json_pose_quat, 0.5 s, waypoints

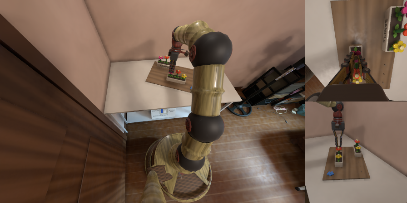R 675 -106 125, 0 -1 -100, 88 -47 0, 12. Camera 44 178 730, 50 -9 -86, -18 -98 0
{"arm": {"position": [0.675, -0.106, 0.125], "rotation": [0.002, 0.858, 0.514, -0.002], "gripper": 0.012}}

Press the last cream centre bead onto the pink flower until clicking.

{"arm": {"rotation": [-0.002, 0.858, 0.514, 0.000], "gripper": 0.022}}
